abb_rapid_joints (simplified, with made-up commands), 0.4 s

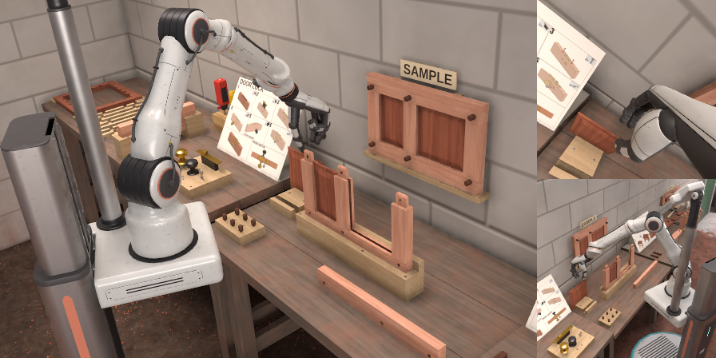R joints -44 28 99 -41 27 43, 566 451 239, -3 -1 -100, 93 37 -3, 36, tips 22 38 177, 34 95 178, 9 95 178, -14 57 94, -30 55 85. Torso joints 561. Base. Camera 100 -1293 1044, 16 87 -46, 97 -23 -10
MoveAbsJ [-44.0,28.2,99.2,-40.7,26.5,43.3], v10, fine, tool0;
g_MoveTo 36.3;
Set_thumb [21.7,37.6,177.0];
Set_index [34.0,95.0,178.1];
Set_middle [8.6,95.4,178.0];
Set_ring [-13.9,56.9,93.7];
Set_little [-30.0,55.0,84.7];
Set_torso [560.6];
Set_base [0.0,0.0,0.0];

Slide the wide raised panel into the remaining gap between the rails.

MoveAbsJ [-46.3,33.0,97.8,-47.7,24.0,53.9], v150, fine, tool0;
g_MoveTo 36.2;
Set_thumb [21.8,37.7,177.0];
Set_middle [8.7,94.7,178.1];
Set_ring [-14.0,56.9,93.9];
Set_little [-30.1,55.4,83.9];
Set_base [0.0,0.1,0.0];
